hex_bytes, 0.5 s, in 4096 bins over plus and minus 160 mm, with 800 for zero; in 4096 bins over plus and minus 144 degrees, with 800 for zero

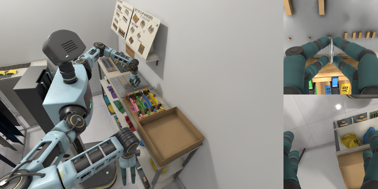R -20 659 244, 0 100 0, -20 0 98, 112, tips 19 -66 131, 19 66 131, -19 66 131, -19 -66 131. L -5 804 1021, 7 100 4, 89 -8 46, 3, tips 19 11 131, 19 -9 131, -19 -11 131, -19 9 131. Base. Camera 874, 5 67 74, 100 -7 0

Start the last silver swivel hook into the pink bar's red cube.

800800800800800800000800800800800800800800800800800800800800800800800800800FFF8007757B88008DE7878008CD79580073578D800800800
